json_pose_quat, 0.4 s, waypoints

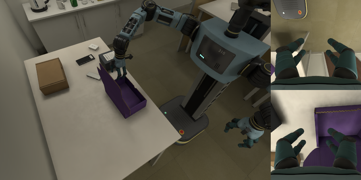R 559 -293 918, 17 0 -98, 0 100 0, 60, tips 19 -38 131, 19 38 131, -19 38 131, -19 -38 131. L 296 359 965, -1 -1 -100, 4 100 -1, 59, tips 18 38 131, 19 -38 131, -19 -38 131, -19 38 131. Base. Camera 826 298 1618, -34 -49 -80, -84 54 3
{"right": {"position": [0.559, -0.293, 0.918], "rotation": [0.087, 0.000, 0.996, 0.000], "gripper": 0.060, "thumb": [0.019, -0.038, 0.131], "index": [0.019, 0.038, 0.131], "middle": [-0.019, 0.038, 0.131], "ring": [-0.019, -0.038, 0.131]}, "left": {"position": [0.296, 0.359, 0.965], "rotation": [0.003, -0.020, -1.000, 0.003], "gripper": 0.059, "thumb": [0.018, 0.038, 0.131], "index": [0.019, -0.038, 0.131], "middle": [-0.019, -0.038, 0.131], "ring": [-0.019, 0.038, 0.131]}, "base": [0.000, 0.000, 0.000]}

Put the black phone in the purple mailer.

{"right": {"position": [0.547, -0.339, 0.932], "rotation": [0.036, -0.012, 0.999, 0.000], "gripper": 0.080, "thumb": [0.019, -0.048, 0.131], "index": [0.019, 0.048, 0.131], "middle": [-0.019, 0.048, 0.131], "ring": [-0.019, -0.048, 0.131]}, "left": {"position": [0.295, 0.359, 0.965], "gripper": 0.060}}
